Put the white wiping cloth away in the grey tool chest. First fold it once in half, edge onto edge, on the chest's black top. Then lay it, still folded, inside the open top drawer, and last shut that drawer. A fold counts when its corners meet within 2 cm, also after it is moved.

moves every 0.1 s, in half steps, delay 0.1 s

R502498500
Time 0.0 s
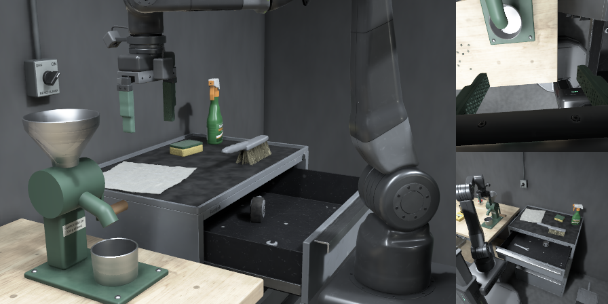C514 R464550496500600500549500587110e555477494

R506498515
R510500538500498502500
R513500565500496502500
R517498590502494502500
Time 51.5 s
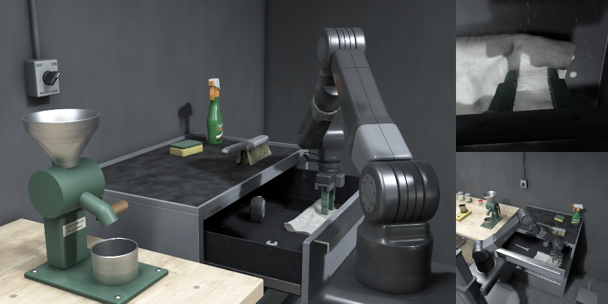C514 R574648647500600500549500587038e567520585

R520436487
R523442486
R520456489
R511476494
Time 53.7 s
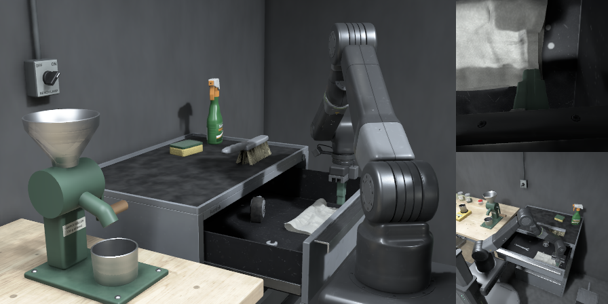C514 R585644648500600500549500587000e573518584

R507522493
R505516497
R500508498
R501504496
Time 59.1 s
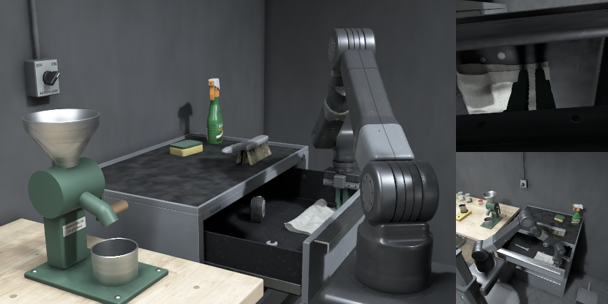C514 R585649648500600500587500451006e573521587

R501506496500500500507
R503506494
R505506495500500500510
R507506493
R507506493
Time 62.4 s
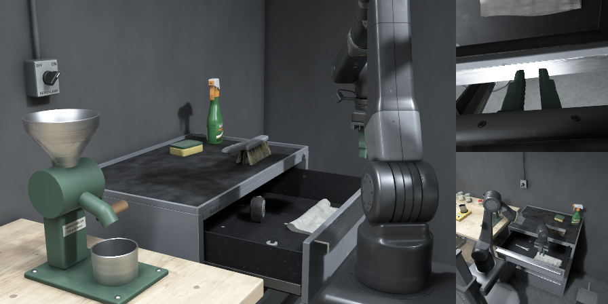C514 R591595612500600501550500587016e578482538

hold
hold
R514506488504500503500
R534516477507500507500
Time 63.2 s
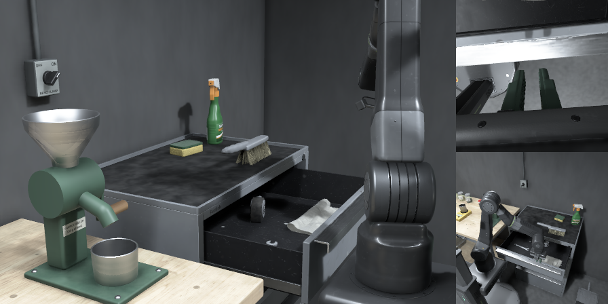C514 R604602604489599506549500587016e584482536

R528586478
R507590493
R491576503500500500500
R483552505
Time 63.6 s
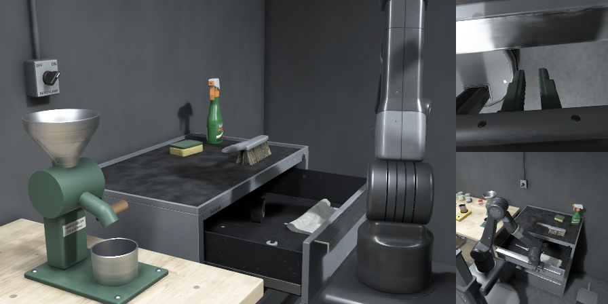C514 R609621601485598508549500587016e591487547

R476526512
R467508517
R460500522
R454498523
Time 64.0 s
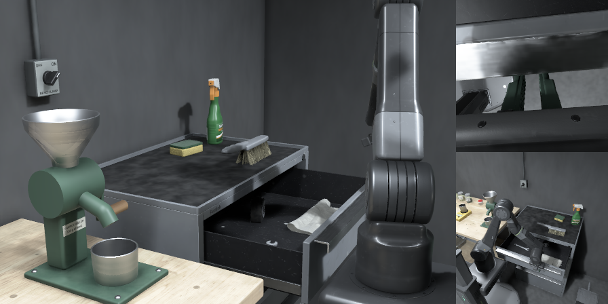C514 R603626604485598508549500587016e590490554

R437498534
R424498542
R417498547
R417498547
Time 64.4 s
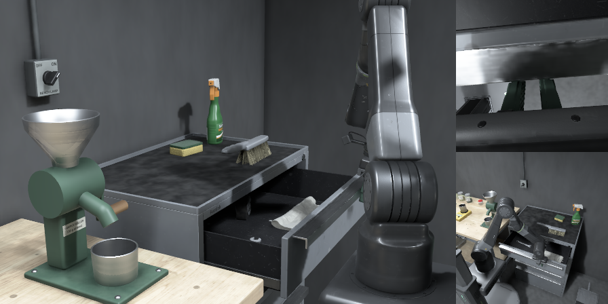C514 R590626611485599508549500587016e583492556

R417498547
R419498545
R419498545
R419498545
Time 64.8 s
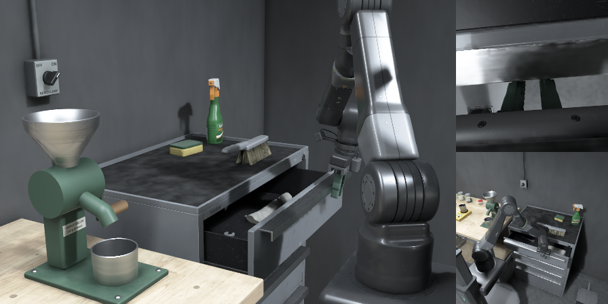C514 R573626621485599508549500587017e573494560

R419498545
R424498544
R439498534
R455498525
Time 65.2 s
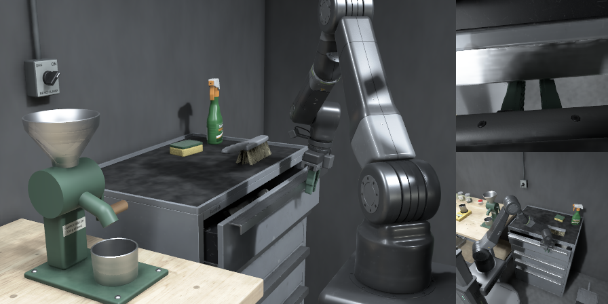C514 R556626631485599508549500587017e564498564

R469498517
R476498512
R478498512
R480498511
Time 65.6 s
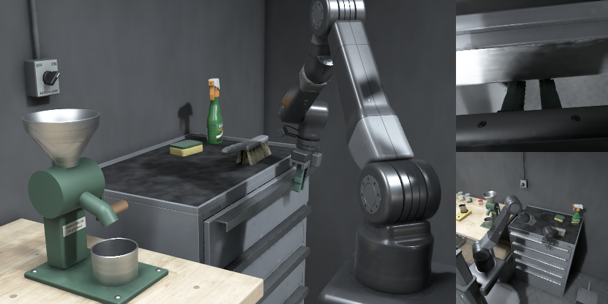C514 R548626635485599508549500587016e560501566

R489498504
hold
hold
hold
hold
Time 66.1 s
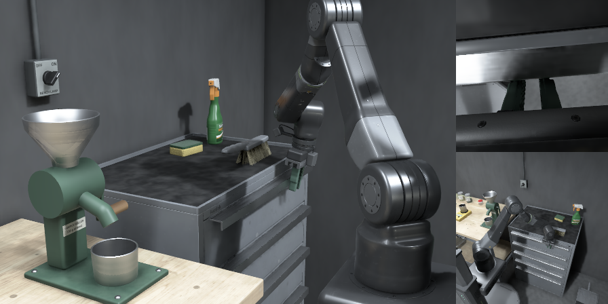C514 R547626636485598508549500587016e559502566

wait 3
R518496489
R534492477500500500540
R550476470500500500540
R556458467500500500540
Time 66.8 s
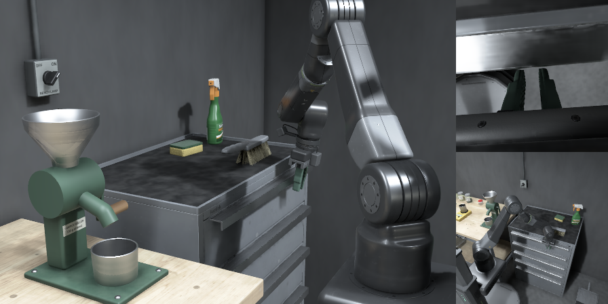C514 R552625633485598508549500587016e563499564

R547436471500500500540
R534420477500500500540
R527414482500500500540
R523422484500500500540
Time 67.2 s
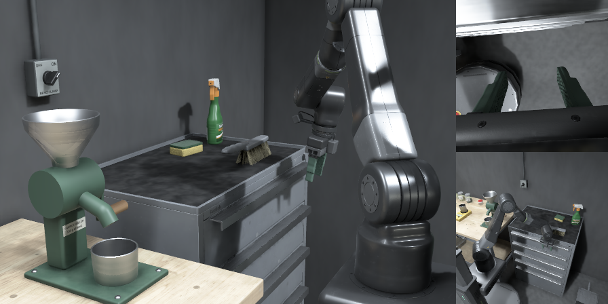C514 R561613629484598509549500587068e568492555

R518438489500500500521
R513456492
R507478495
hold
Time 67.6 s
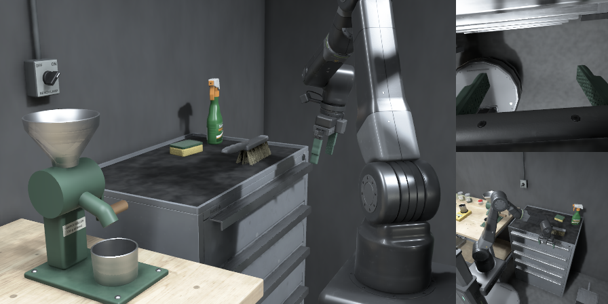C514 R565599626484598509549500587110e571486546

hold
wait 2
R498498498
R496500497
hold
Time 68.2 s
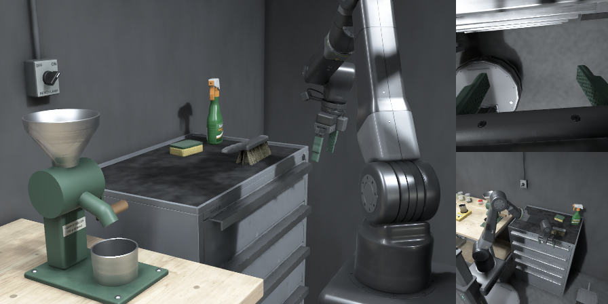C514 R565599626484598508549500587110e571486546

hold
hold
hold
hold
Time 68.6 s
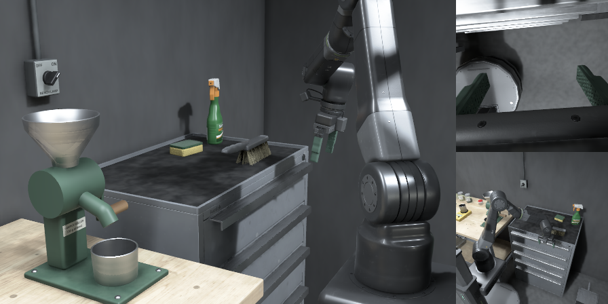C514 R565599626484598508549500587110e571486546

hold
hold
hold
hold
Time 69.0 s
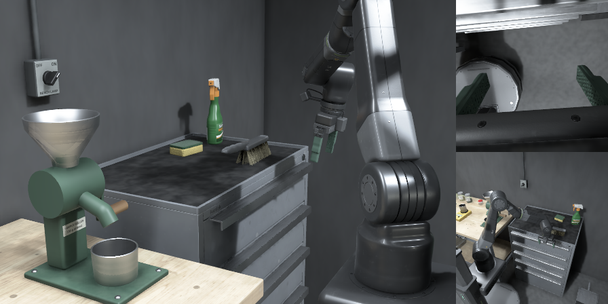C514 R565599626484598508549500587110e571486546

done
